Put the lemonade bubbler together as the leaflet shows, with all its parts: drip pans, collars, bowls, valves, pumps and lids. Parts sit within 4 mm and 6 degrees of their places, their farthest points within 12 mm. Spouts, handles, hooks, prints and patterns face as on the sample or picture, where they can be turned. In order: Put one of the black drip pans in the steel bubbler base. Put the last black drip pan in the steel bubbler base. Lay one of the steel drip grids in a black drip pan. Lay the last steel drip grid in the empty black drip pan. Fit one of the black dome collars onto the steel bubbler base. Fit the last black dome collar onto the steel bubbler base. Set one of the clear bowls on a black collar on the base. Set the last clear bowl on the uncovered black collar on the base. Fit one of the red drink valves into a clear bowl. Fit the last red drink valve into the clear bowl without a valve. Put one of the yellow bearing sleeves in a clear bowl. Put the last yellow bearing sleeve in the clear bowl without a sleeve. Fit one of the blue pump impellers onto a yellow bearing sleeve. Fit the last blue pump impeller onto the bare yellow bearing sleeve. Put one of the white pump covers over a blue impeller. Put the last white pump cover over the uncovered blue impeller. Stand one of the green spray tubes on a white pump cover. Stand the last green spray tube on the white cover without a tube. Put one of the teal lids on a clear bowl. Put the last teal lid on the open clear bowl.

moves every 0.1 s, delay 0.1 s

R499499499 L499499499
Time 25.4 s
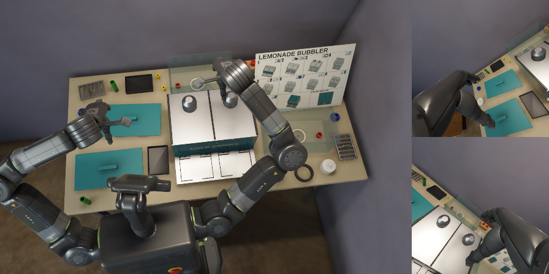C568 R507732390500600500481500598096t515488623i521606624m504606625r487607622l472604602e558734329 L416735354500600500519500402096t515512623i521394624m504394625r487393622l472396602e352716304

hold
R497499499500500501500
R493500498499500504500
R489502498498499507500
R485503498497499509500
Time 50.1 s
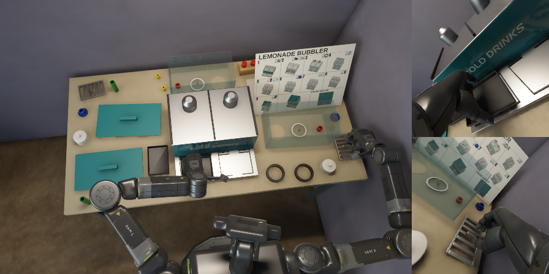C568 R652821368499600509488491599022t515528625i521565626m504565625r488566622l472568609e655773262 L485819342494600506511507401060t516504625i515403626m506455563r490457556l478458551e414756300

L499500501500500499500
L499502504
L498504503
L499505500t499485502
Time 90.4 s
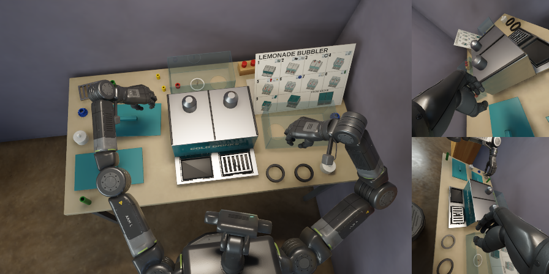C568 R563748346506600497413507548014t515532624i521561625m504562625r487562621l472564609e626754305 L430782398506599512404509474022t515472624i521435626m504434626r488434622l472432609e416755314

B535542501
B538546500
B540548500
B542551501
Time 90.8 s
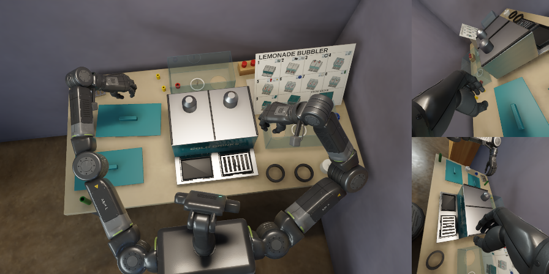C568 R541748360506600497413507548014t515532624i521561625m504562625r487562621l472564609e605754319 L407782412506599512404509474022t515472624i521435626m504434626r488434622l472432609e394755328

B542551501
B542552501
B541550500
B538546500
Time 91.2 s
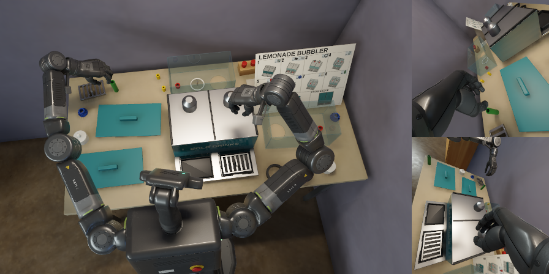C568 R516748377506600497412507548014t515532624i521561625m504562625r487562621l472564609e580754336 L382782428506599512404509474022t515472624i521435626m504434626r488434622l472432609e369754344

B534542501
B531537501
B526531500
B520524500
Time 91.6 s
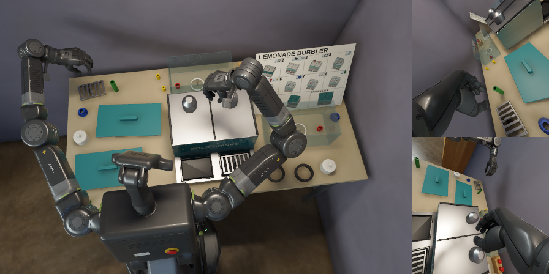C568 R499748388506600497412507548014t515532624i521561625m504562625r487562621l472564609e562754347 L365782439506599512404509474022t515472624i521435626m504434626r488434622l472432609e350754355

B513516500
B507508500
hold
hold
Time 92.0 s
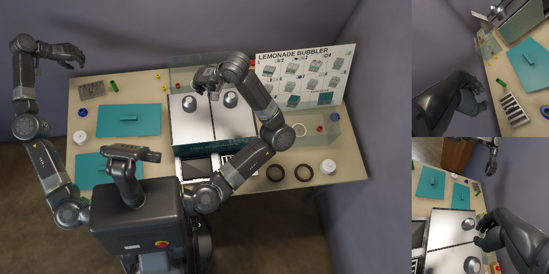C568 R496748389506600497412507548014t515532624i521561625m504562625r487562621l472564609e557754351 L362782441506599512404509474022t515472624i521435626m504434626r488434622l472432609e345754358

hold
hold
hold
hold
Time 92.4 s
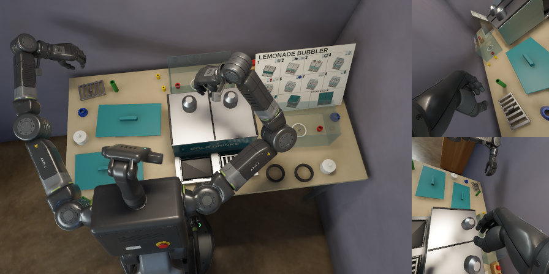C568 R496748390506600497412507548014t515532624i521561625m504562625r487562621l472564609e557754351 L362782441506599512404509474022t515472624i521435626m504434626r488434622l472432609e346754359

hold
hold
R504494499 L500499496
R512490501 L500503493
R528495503 L500518489
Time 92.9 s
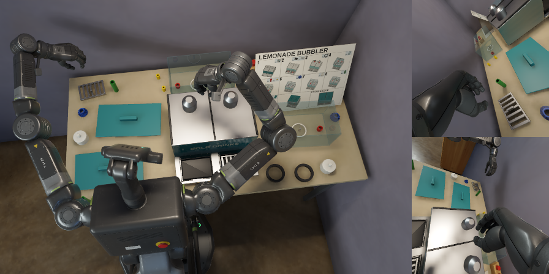C568 R498746390506600497412507548014t515532624i521561625m504562625r487562621l472564609e557754351 L362783440505599512404509474022t515472624i521435626m504434626r488434622l472432609e343755357

R543503504 L499535486
R553508505 L499547488500501500500
R555508506 L499549494e486523493
R555508506 L498549503
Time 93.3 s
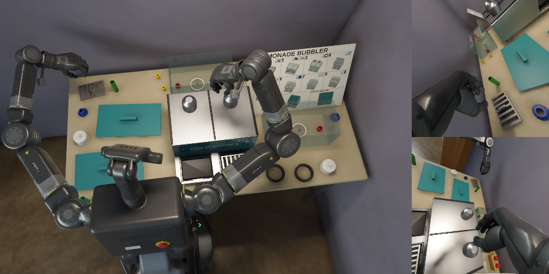C568 R516748392506600497412507548014t515532624i521561625m504562625r487562621l472564609e563758344 L362798436505599512404508474022t515472624i521435626m504434626r488434622l472432609e332764351

R555507506 L496547510
R554508506e507503487 L496542512
R554508506e507495484 L497532510
R554507505e506488483 L498521505
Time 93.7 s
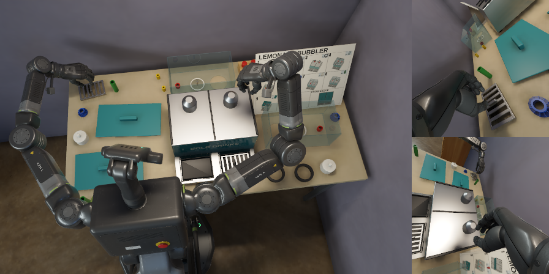C568 R542753395505600496412507548014t515532624i521561625m504562625r487562621l472564609e567760337 L360818441506599512404509475022t515472624i521435626m504434626r488434622l472432609e337773356

R555507505e503486487 L499512500
R554508506e500482492
R552507507e496477497 L499500499
R546506506e493477503
